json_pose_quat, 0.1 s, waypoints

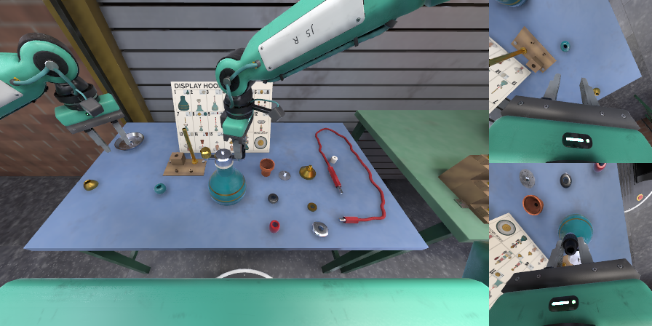R 478 14 214, -1 0 -100, -96 28 1, 29. L 480 363 237, 0 0 -100, -64 77 0, 40. Base. Head 0 48. Camera 133 2 543, 67 0 -75, 0 -100 0
{"right": {"position": [0.478, 0.014, 0.214], "rotation": [0.002, 0.602, -0.799, -0.003], "gripper": 0.029}, "left": {"position": [0.480, 0.363, 0.237], "rotation": [0.000, 0.342, -0.940, 0.002], "gripper": 0.040}, "base": [0.000, 0.000, 0.000], "head": [0.000, 0.838]}

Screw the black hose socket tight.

{"right": {"rotation": [-0.001, 0.639, -0.769, 0.000], "gripper": 0.040}, "left": {"position": [0.480, 0.362, 0.237], "rotation": [0.000, 0.338, -0.941, 0.002]}}
